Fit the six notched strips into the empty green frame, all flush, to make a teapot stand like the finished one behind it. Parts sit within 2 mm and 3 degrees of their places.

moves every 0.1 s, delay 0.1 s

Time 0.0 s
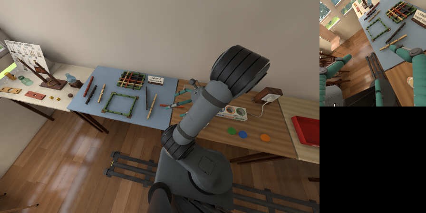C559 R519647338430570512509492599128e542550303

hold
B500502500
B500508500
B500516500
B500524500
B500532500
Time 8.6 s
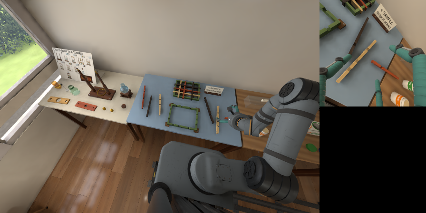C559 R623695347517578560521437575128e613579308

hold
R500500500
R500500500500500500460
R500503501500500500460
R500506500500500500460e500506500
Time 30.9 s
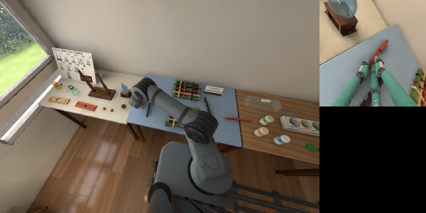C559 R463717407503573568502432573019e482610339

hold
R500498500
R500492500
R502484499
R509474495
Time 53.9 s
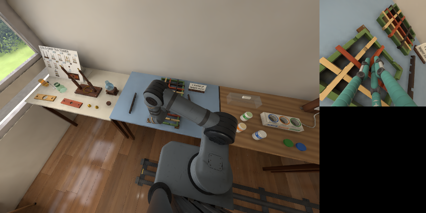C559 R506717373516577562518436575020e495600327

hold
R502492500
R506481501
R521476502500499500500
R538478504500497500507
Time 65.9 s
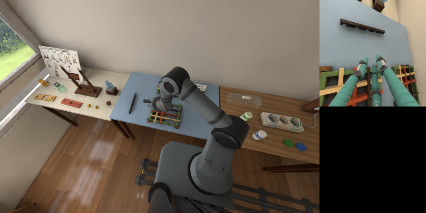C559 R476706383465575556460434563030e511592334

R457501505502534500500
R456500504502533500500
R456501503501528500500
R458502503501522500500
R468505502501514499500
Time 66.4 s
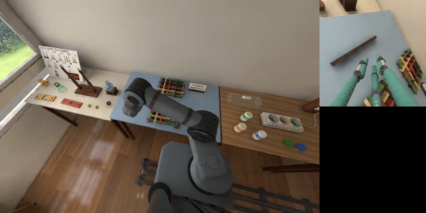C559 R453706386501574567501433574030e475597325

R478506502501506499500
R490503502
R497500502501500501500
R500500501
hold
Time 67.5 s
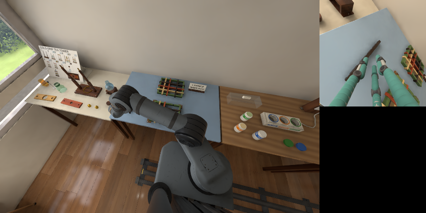C559 R443708386510573567511432572030e464603322

R491509508
R491514507
R493517506
R496515503
R499511501500500500489
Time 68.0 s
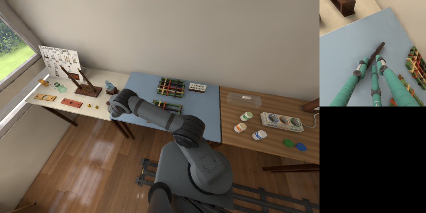C559 R440714390511573567511432572030e462610324

R499506500
hold
R500500500
R501500500500500501482
R500499500
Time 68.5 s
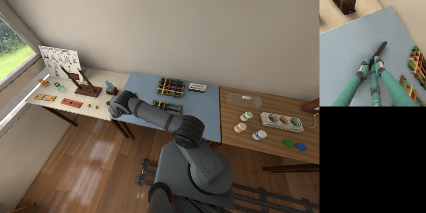C559 R439716390511573567511432572018e462614324

R500497500
R499491499
R502484499
R511474498
R522469497500497500500
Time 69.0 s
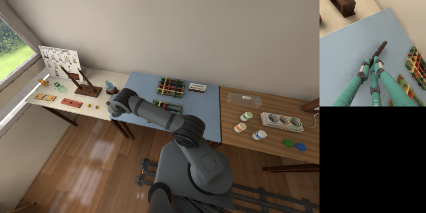C559 R440711389510573567511432572015e463610324

R534478495500487499500
R541492493500476499500
R538500492500469500500
R531502492499466500500
R526503492499465499500
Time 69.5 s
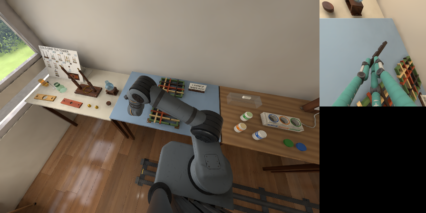C559 R457703386485572568484431570015e482595326

R524503492499464499500
R523502492498464500500
R524502492498464501500
R524502492499464501500
R524502492499465500500
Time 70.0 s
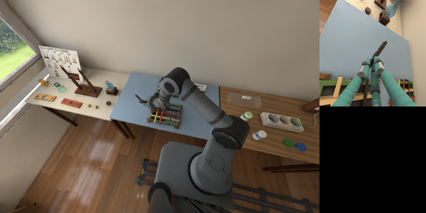C559 R469704382448573545444432547015e515593336

R524501492499465500500
R524501492499466500500e535500541
R525502492499466500500e528501542
R523502492499466500500e524506534
R524501492500465500500e521509524
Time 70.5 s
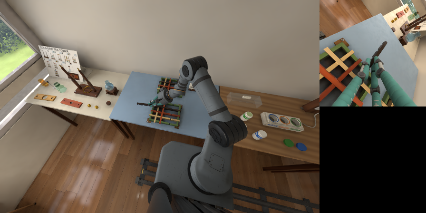C559 R481704377432573510428432510015e537593355

R527501491500465500500
R528502491500465500500
R528503492500465499500
R528502492501464499500
R528502492501464499500
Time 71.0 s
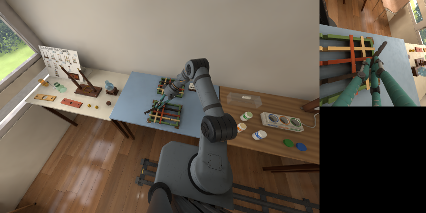C559 R496705372442573463439431461015e544602364

R529502492500465499500
R531502492500465499500
R536503491500466500500
R542503490500470500500
R539506491500479500500
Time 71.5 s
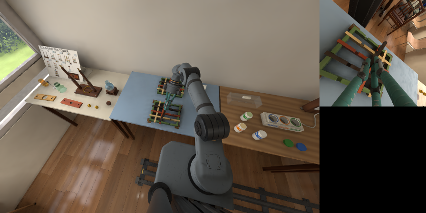C559 R512706368472573438470432433015e539616367

R528510494500490500500
R515509496
R505505499
R501501500
hold
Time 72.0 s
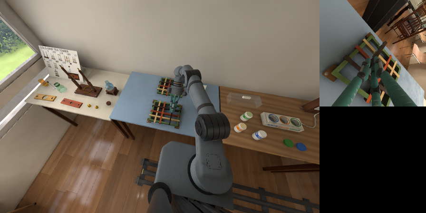C559 R525709365484573434483432429015e542620367

hold
hold
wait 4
R500502501
R500504501
R499506501500500499500
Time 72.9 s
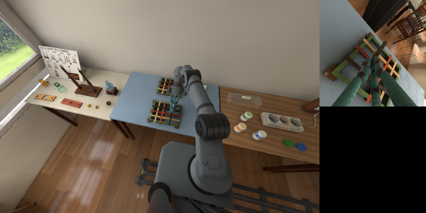C559 R525709366484573434483432429015e542621367

R499506501
R500506501
R501506501
R500506500
R499506500
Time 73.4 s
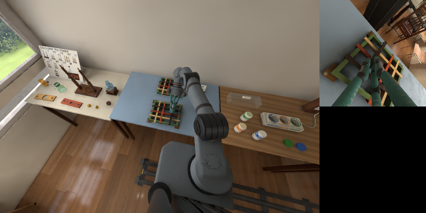C559 R525712366485573434483432429015e541625366

R500506500
R501505501
R500506501
R500506500
R499505500
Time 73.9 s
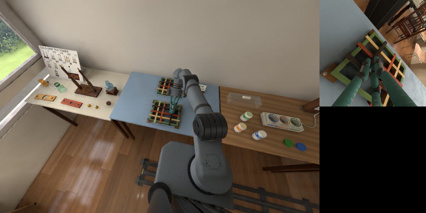C559 R525716366485573434483432429015e540629366

hold
hold
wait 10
R500501500500500500510
R500501500500500500508
hold
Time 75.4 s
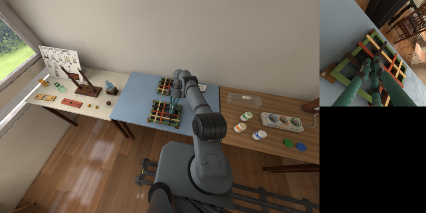C559 R525717366485573434483432429015e540631365

hold
R500498500
R500490501
R500481502
R502468506
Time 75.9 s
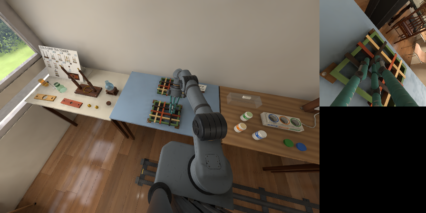C559 R525715366485573434483432429023e540629366

R503459510
R504457515
R503459517
R502468515
R502478510e501530499
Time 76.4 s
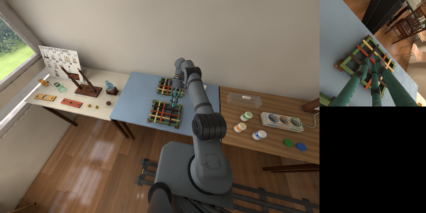C559 R526695373485574434482433428023e541616368

R502490504e503531498
R504499500e502516499
hold
hold
R499500498
